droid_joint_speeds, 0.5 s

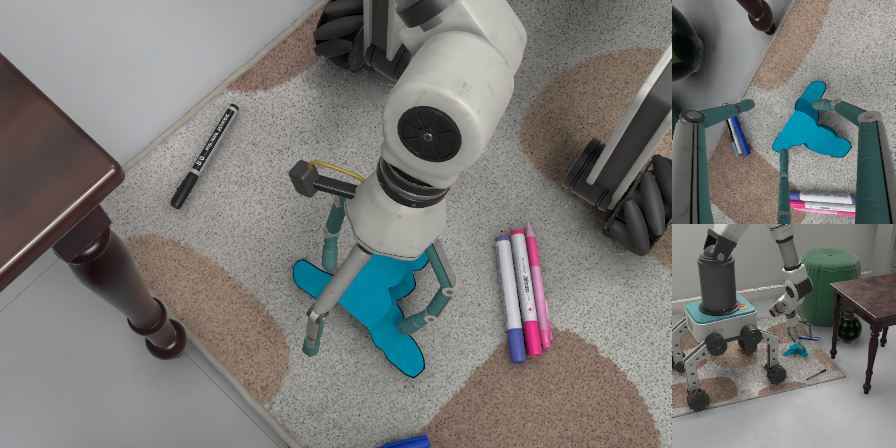R joints 47 13 -96 67 -7 -57 -76, 477 6 70, 36 -4 -93, -93 7 -36, 100, tips 0 -57 200, 48 28 200, -49 28 200. Torso joints 32. Base. Camera 662 149 916, -27 -23 -93, -60 80 -2

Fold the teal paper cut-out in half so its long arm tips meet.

[-0.01, -0.03, -0.03, -0.10, -0.07, 0.06, 0.03, 0.52, 0.000, 0.024, 0.000, -0.020, -0.011, 0.000, 0.020, -0.010, 0.000, 0.000, 0.000, 0.000, 0.000]
